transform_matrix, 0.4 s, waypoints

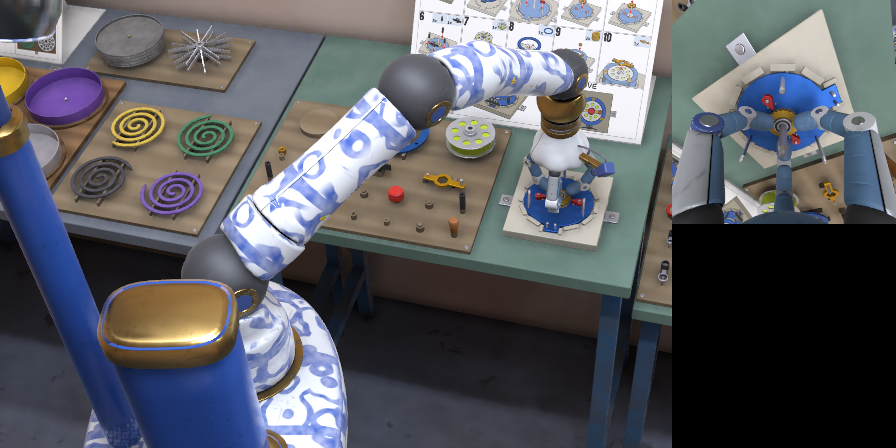R 427 -461 23, 0 -1 -100, -25 97 -1, 25, tips 0 -21 132, 18 9 132, -17 10 133. Base. Camera -878 -301 1317, 69 11 -71, 5 -99 -10
matrix: -0.969 -0.247 0.001 0.427 -0.247 0.969 -0.013 -0.461 0.002 -0.013 -1.000 0.023; gripper: 0.025; thumb: 0.000 -0.021 0.132; index: 0.018 0.009 0.132; middle: -0.017 0.010 0.133
base: 0.000 0.000 0.000

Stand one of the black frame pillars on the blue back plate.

matrix: -0.969 -0.247 0.001 0.427 -0.247 0.969 -0.013 -0.460 0.003 -0.013 -1.000 0.052; gripper: 0.026; thumb: 0.000 -0.020 0.132; index: 0.019 0.010 0.132; middle: -0.018 0.011 0.133
